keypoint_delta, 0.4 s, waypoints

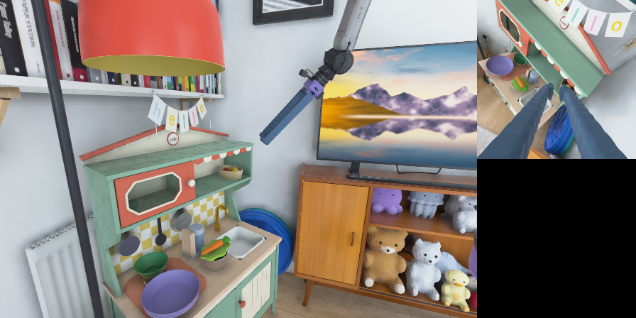R 127 147 1018, -62 75 23, 1 -30 96, 20. Camera 1209, 0 24 97, 100 1 0

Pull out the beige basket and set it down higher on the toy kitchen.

R454624498465456538496469534
